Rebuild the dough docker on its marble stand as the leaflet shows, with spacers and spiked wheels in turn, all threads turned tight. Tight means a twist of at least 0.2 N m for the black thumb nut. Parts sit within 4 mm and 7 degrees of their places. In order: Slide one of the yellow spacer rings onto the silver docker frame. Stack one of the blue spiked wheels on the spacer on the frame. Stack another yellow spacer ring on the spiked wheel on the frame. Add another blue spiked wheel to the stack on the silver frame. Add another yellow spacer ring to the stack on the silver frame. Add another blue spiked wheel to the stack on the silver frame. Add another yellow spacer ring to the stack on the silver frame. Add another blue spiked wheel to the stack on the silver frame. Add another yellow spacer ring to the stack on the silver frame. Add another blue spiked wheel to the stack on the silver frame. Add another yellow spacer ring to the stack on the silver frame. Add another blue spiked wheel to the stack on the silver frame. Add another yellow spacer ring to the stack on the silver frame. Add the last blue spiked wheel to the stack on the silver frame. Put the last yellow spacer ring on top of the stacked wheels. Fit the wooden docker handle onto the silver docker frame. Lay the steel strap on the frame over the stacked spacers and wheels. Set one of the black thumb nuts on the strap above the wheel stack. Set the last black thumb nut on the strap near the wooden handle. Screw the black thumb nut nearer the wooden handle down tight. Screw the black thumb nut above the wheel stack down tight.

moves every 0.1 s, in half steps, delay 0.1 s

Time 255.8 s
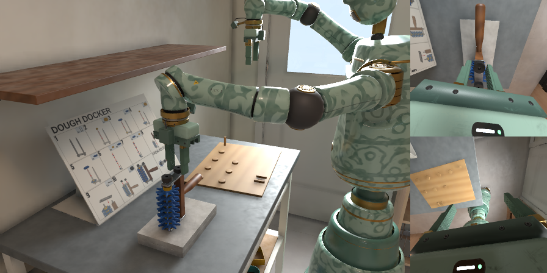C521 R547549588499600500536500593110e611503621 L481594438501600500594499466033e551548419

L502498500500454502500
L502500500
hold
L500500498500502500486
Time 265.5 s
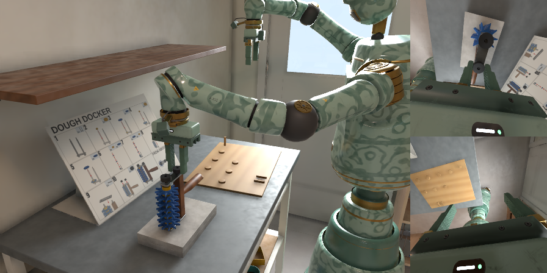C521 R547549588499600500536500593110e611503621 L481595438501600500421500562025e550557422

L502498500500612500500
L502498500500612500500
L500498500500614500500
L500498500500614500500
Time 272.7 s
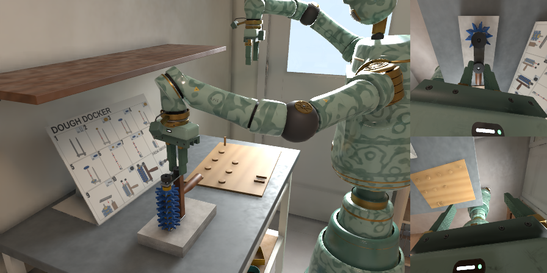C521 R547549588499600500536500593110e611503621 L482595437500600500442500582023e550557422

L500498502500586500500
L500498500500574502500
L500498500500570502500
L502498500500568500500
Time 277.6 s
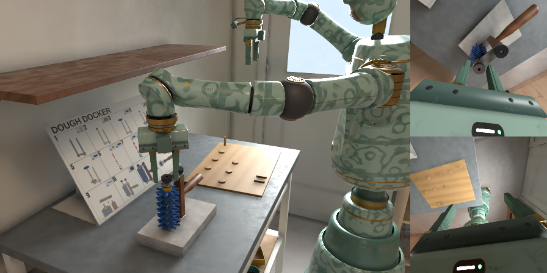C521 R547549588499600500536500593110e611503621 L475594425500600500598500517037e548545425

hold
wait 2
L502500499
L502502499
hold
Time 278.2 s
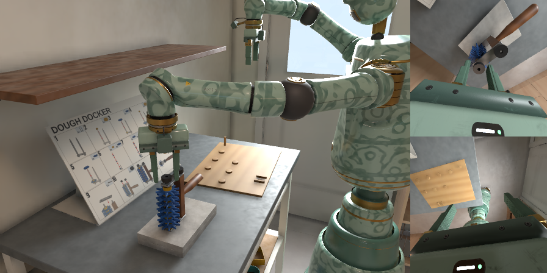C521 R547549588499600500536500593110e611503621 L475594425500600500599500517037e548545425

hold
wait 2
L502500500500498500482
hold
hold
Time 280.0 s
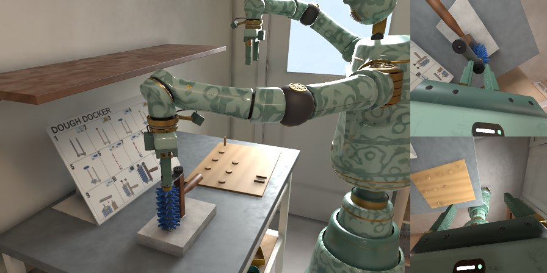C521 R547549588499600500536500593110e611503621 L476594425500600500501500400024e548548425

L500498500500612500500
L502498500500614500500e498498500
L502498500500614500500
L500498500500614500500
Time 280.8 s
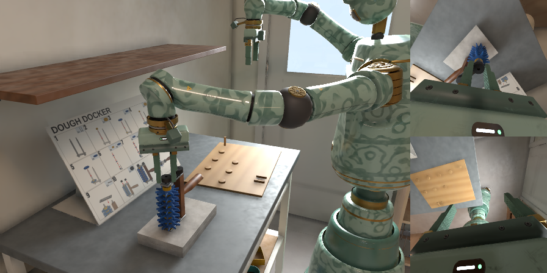C521 R547549588499600500536500593110e611503621 L475594425500600500401500516024e547550426

L502498500500614500500
L500498500500612500500
L500498500500612500500
L502498500500612500500
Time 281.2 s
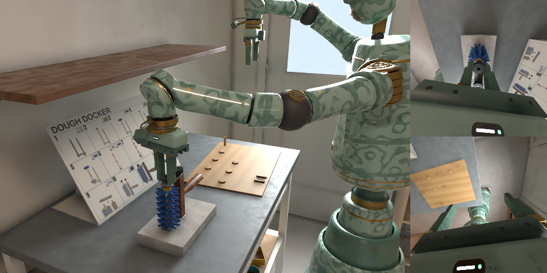C521 R547549588499600500536500593110e611503621 L475594425500600500435500576024e547552426

L502498500500614500500
L502498500500614500500e500500498
L500498500500614500500
L500498500500606500500
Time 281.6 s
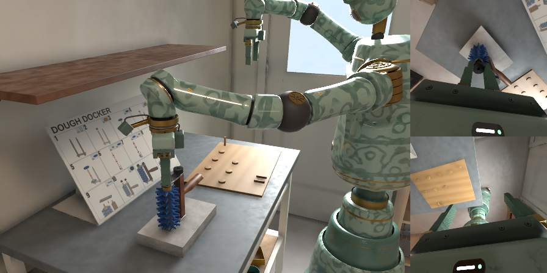C521 R547549588499600500536500593110e611503621 L475594425500600500521500598024e547552426

L502498500500568500500
hold
L502498500500504500500
hold
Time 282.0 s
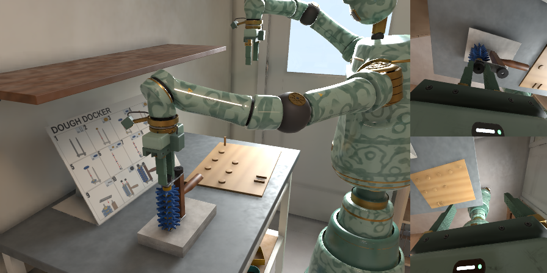C521 R547549588499600500536500593110e611503621 L476594425500600500540500591023e547553426

L500498500500500500510
hold
hold
hold
L502498500500492500500
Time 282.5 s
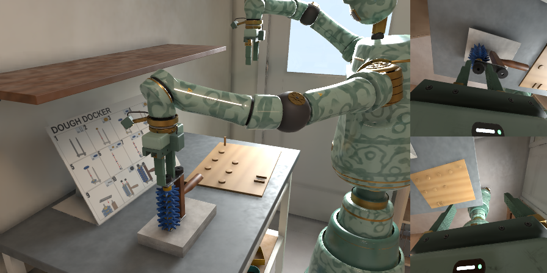C521 R547549588499600500536500593110e611503621 L475594425500600500540500591033e547553427

L502498500500454500500
L502498500500414500500
L500500500500392500500
L500500500500388502500
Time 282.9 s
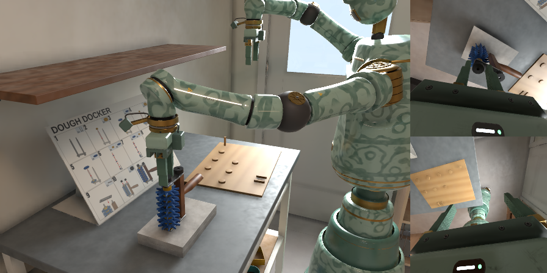C521 R547549588499600500536500593110e611503621 L475594425500600500501500600033e547552427

L502498500498386501500
L502498499500386500500
L502498499500386500500
L502500500500386500500e501490496
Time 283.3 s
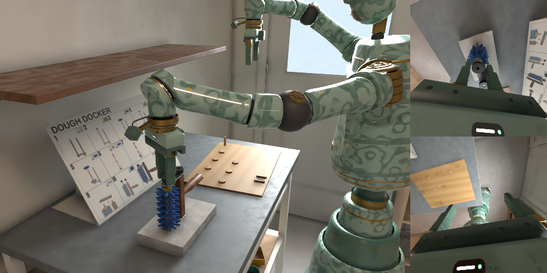C521 R547549588499600500536500593110e611503621 L475594425500600500427500569033e547552426

L502500500500388500500
L500498498500388500500
L500498500500386500500
L501498502500388502500
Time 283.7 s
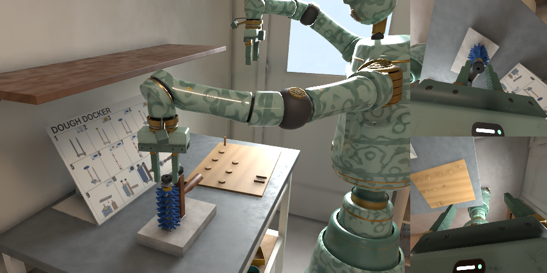C521 R547549588499600500536500593110e611503621 L475594425500600500401500484033e547550426

L502500500500388502500
L502500499500386500500
L502500499500386500500
L502498500500388500500
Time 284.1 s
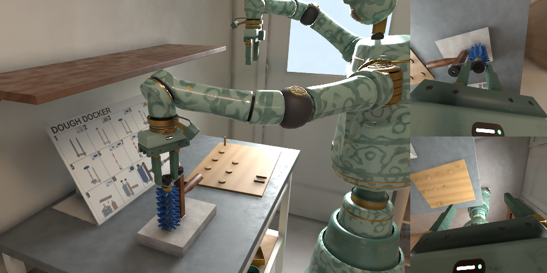C521 R547549588499600500536500593110e611503621 L476594425500600500436500423033e548549425

L500498500500388500500e502488500
L500498500500386500500
L502498500500386500500
L502500500500388502500
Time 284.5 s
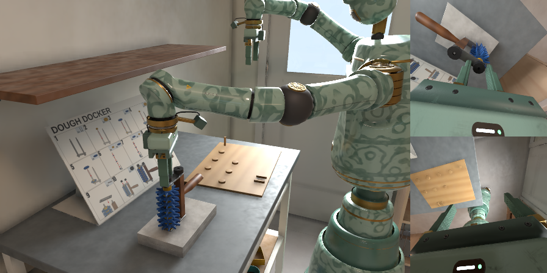C521 R547549588499600500536500593110e611503621 L475594425500600500512500401033e547547425

L502500500500388502500
L502498500500386500500
L500498500500386500500
L500498500500388500500
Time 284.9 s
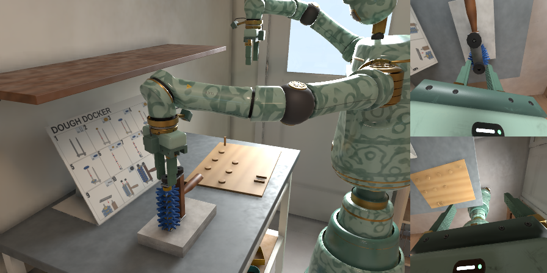C521 R547549588499600500536500593110e611503621 L475594425500600500586500450033e548547425

L502500500500388502500
L502498499500394502500
L502498499500432500500
L500498500500474500500
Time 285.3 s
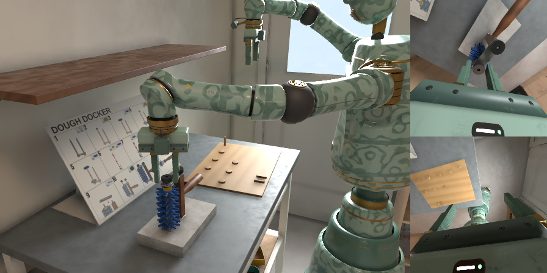C521 R547549588499600500536500593110e611503621 L476594425500600500599500516033e548546424

hold
L502498500500500500486
hold
hold
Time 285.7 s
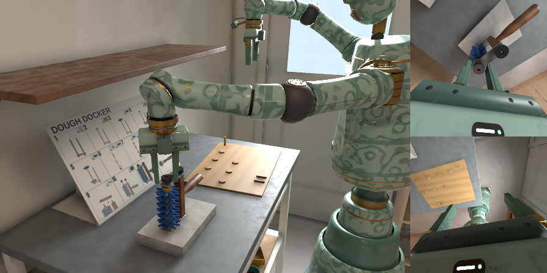C521 R547549588499600500536500593110e611503621 L476594425500600500598500518024e548546424

hold
L500500500500508500493
L500500500500546500504e502496500
L500500500500588500500
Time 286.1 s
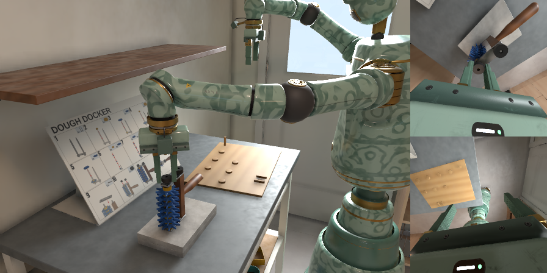C521 R547549588499600500536500593110e611503621 L475594425500600500600500506024e548546425

L500500498502610500500
L500498498502612500500
L500498500500612500500
L500498500500614500500
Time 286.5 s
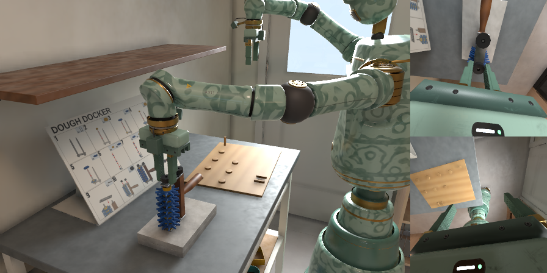C521 R547549588499600500536500593110e611503621 L475594425500600500574500432024e548547425

L500500500500614500500
L500500500500612500500
L502498500500612500500
L502498500500612500500
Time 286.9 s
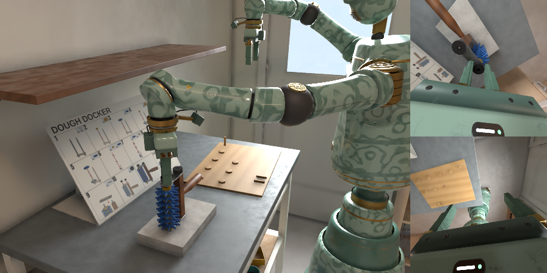C521 R547549588499600500536500593110e611503621 L476594425500600500491500400024e548548425

L500498500500614500500
L500498500500614500500e498500501
L500498500500614500500
L500498500500614500500
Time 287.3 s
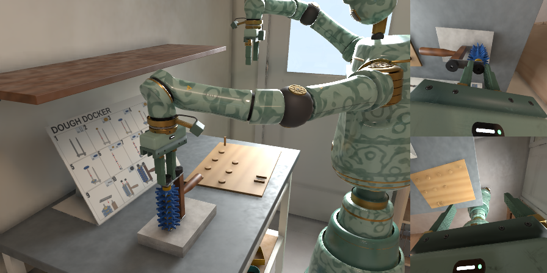C521 R547549588499600500536500593110e611503621 L475594425500600500428500431024e548549425

L502498500500614500500
L502498500500612500500
L502500500500612500500
L500500500500614500500
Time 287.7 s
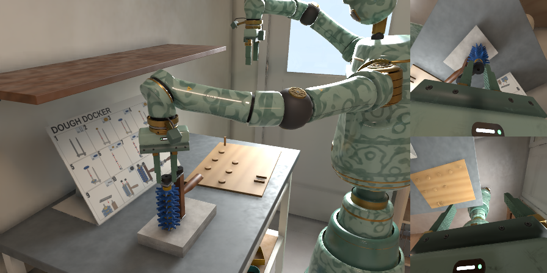C521 R547549588499600500536500593110e611503621 L476594425500600500401500515024e547551425

L500498502500614500500
L500498500500614500500
L502498500500612500500e500500498
L502498500500612500500
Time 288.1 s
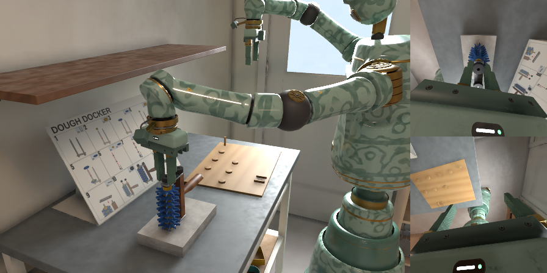C521 R547549588499600500536500593110e611503621 L475594425500600500443500582024e547552426

L502498500500614500500
L500498500500614500500
L500498500500614500500
L502498500500606500500
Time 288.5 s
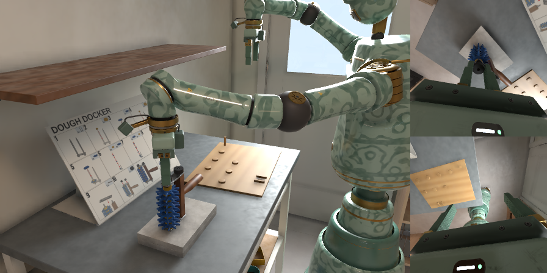C521 R547549588499600500536500593110e611503621 L475595425500600500512500599024e547553426

L502498500500568500500
hold
hold
hold
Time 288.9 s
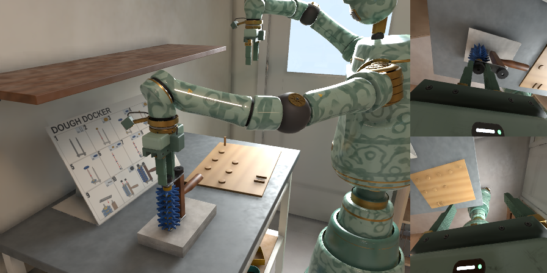C521 R547549588499600500536500593110e611503621 L475595425500600500540500591024e547553427

L502498500500500500510
L500498500500500500509
hold
hold
L502498499500476500500
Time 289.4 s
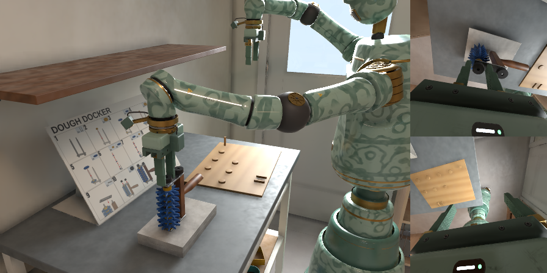C521 R547549588499600500536500593110e611503621 L475595425500600500540500591033e547553427

L502498499500432500500
L502498500500400500500
L502500500500388500500
L500500500498386501500e501492494
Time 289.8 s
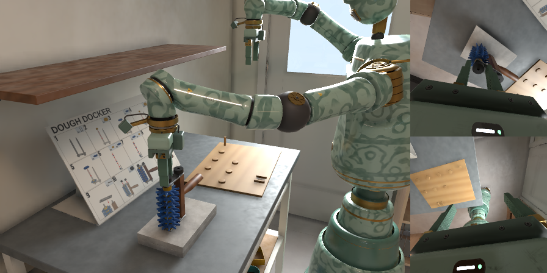C521 R547549588499600500536500593110e611503621 L475595425500600500490500600033e547553427

L500498500498388501500
L502498500500388500500
L502498500502386500500
L502500499500386502500
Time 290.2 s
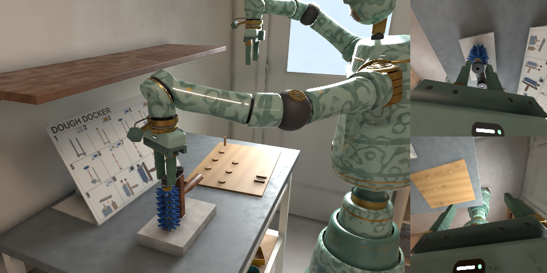C521 R547549588499600500536500593110e611503621 L475595425500600500421500561033e547551426

L502498499498388501500
L502500500500388500500
L500498500502388500500
L500500500500386500500
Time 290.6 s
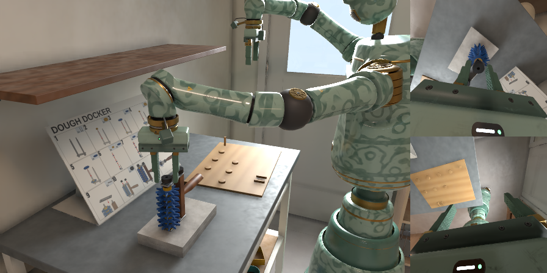C521 R547549588499600500536500593110e611503621 L476595425500600500401500484033e547550425

L502498500500386500500e500488498
L502498500500386500500
L502498499500388500500
L502500500500388500500
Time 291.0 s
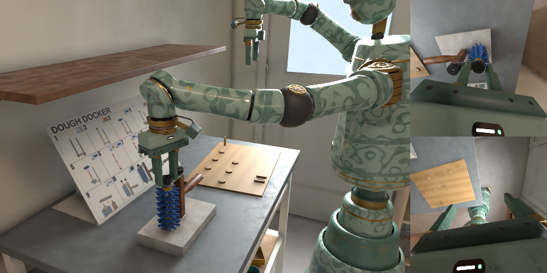C521 R547549588499600500536500593110e611503621 L475594425500600500444500417033e547549425

L502500500500386502500
L502498500500386502500
L502498500500386500500
L500498500500388500500
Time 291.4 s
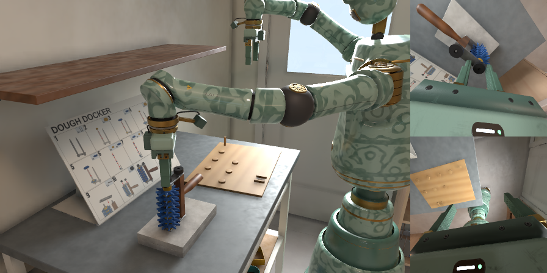C521 R547549588499600500536500593110e611503621 L476595425500600500532500405033e548548425

L500500500500388500500
L502500500500386500500
L502498499500386502500e504490493
L500498500500388502500
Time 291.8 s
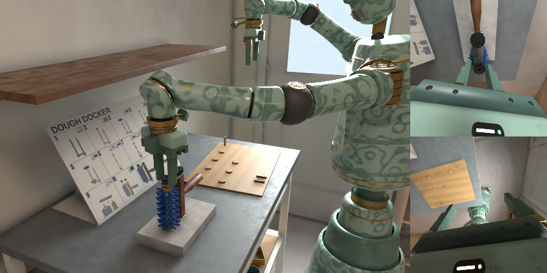C521 R547549588499600500536500593110e611503621 L476595425501600500586500449033e548547425

L502498500500388500500
L502498500500412500500
L500498500500454500500
hold
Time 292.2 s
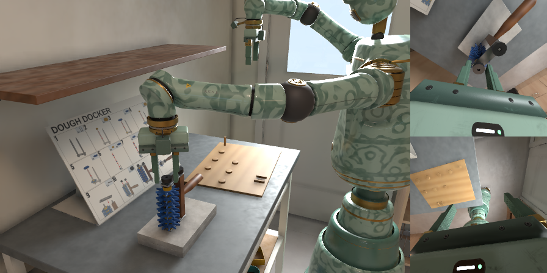C521 R547549588499600500536500593110e611503621 L475594425500600500598500518033e548546425

L502500500
L502500499500500500486
hold
hold
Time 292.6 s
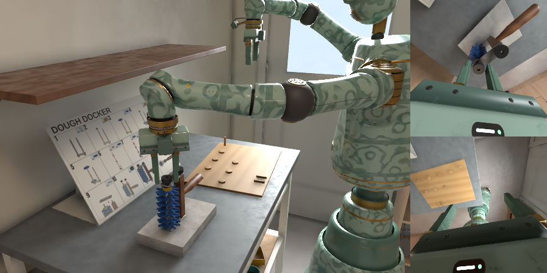C521 R547549588499600500536500593110e611503621 L475595425500600500598500518025e548546425

hold
L500498500500526500500
L500498500500568500493
L502498500500600500500
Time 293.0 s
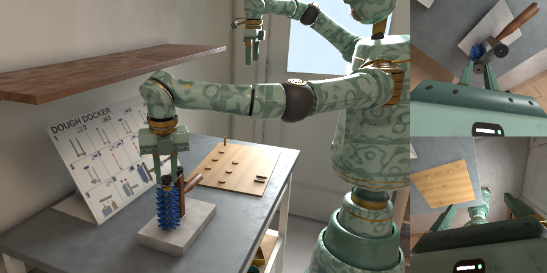C521 R547549588499600500536500593110e611503621 L475595425501600500600499496025e548546425

L502498500502612500500
L500498500502614500500
L500498500500614500500
L500498500500612500500e500500500
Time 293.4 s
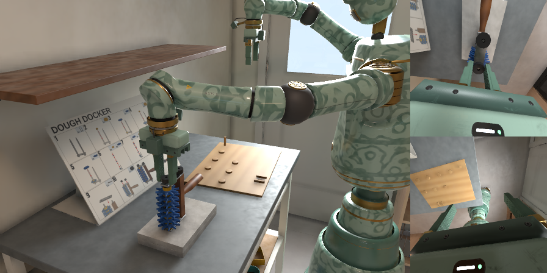C521 R547549588499600500536500593110e611503621 L475595425500600500566500425025e548548425

L500498500502612500500
L502498500502614500500
L502498500500614500500
L500498500500612500500
